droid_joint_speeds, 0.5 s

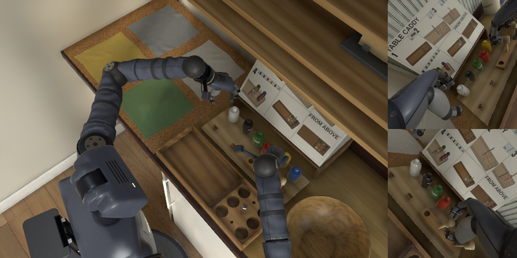R joints 81 21 -74 92 -121 74 -140, 591 17 114, 0 0 -100, 87 50 0, 31, tips 15 25 124, 24 71 125, 6 70 125, -10 40 66, -21 40 59. L joints 76 62 -56 107 73 -79 26, 557 288 182, 0 0 -100, -97 26 0, 55, tips 15 -12 124, 21 -81 125, 4 -81 125, -13 -82 122, -27 -84 109. Torso joints 697. Base. Camera 113 -374 1332, 22 45 -87, 90 -44 0

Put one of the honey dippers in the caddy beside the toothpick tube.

[-0.01, 0.00, -0.01, 0.00, -0.01, -0.01, 0.00, 0.67, 0.000, -0.003, 0.001, 0.000, -0.003, 0.000, 0.000, 0.003, 0.000, 0.000, 0.000, 0.002, 0.000, -0.002, 0.001, 0.00, 0.00, 0.00, 0.00, 0.00, 0.00, 0.00, 0.42, 0.000, 0.000, 0.000, 0.000, 0.000, 0.000, 0.000, 0.000, 0.000, 0.000, 0.000, 0.000, 0.000, 0.000, 0.000, 0.000, 0.000, 0.000, 0.000]
